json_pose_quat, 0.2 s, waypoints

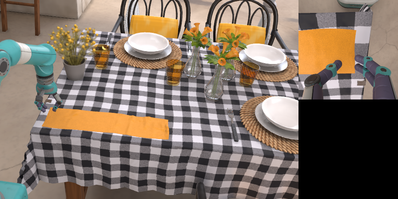R 469 -75 806, 1 0 -100, -8 100 0, 22, tips 0 -19 122, 10 18 123, -10 18 123. Camera -504 -508 1628, 80 5 -59, 12 -99 7
{"arm": {"position": [0.469, -0.075, 0.806], "rotation": [0.003, -0.041, 0.999, 0.000], "gripper": 0.022, "thumb": [0.000, -0.019, 0.122], "index": [0.010, 0.018, 0.123], "middle": [-0.010, 0.018, 0.123]}}

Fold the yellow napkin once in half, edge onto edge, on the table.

{"arm": {"position": [0.472, -0.073, 0.788], "rotation": [0.002, -0.041, 0.999, 0.015], "middle": [-0.010, 0.017, 0.123]}}
